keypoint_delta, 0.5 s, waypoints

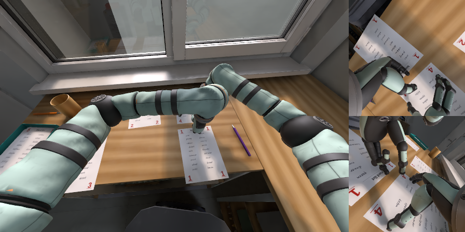R 72 441 333, 0 99 -16, -100 -1 -8, 81, tips 13 -21 97, 18 100 98, 3 101 98. L 67 409 273, -6 67 74, -5 -74 67, 17, tips 13 -19 104, 13 -60 105, 5 -37 62. Base. Head 6 36. Camera 449, -3 81 59, 100 3 0

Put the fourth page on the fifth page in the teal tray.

R499505499500500501500500501t500506503i500495502m500499501 L500500500499496503500503497t500501500i500500500m500500500 B500500500
